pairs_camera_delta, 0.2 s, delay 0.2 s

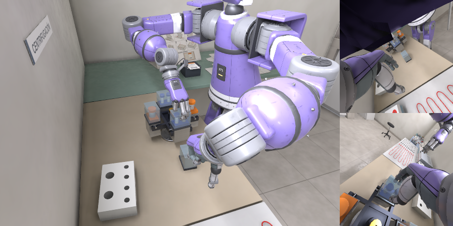R 41 -1 842, 1 82 57, 37 53 -77, 43, tips 15 17 124, 23 75 125, 6 75 125, -10 43 55. L 86 138 516, 0 83 56, 24 54 -80, 61, tips 15 -9 124, 24 -84 125, 6 -84 126, -10 -40 66. Base. Camera 657, 0 -83 -56

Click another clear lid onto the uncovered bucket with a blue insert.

R: position x=+0 y=+6 z=+4 grip=-6 thumb thumb_x=+0 thumb_y=-1 thumb_z=+0 index index_x=+0 index_y=+1 index_z=+0 middle middle_x=+0 middle_y=+1 middle_z=+0 ring ring_x=+0 ring_y=+0 ring_z=+0 | L: position x=+0 y=+0 z=+0 grip=+1 thumb thumb_x=+0 thumb_y=+1 thumb_z=+0 index index_x=+0 index_y=+0 index_z=+0 middle middle_x=+0 middle_y=+0 middle_z=+0 ring ring_x=+0 ring_y=-1 ring_z=+0 | base forward=+0 left=+0 turn_left=+0.0
